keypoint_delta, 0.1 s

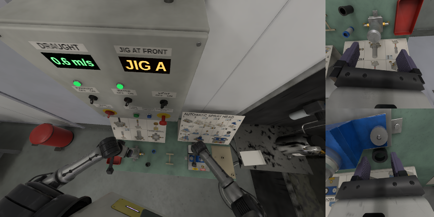R 230 902 77, 0 100 0, -100 0 4, 52. L -239 693 56, 0 100 0, -95 0 32, 94. Base. Camera 938, 0 90 44, 100 0 0

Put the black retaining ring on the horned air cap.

R499514500 L500500500
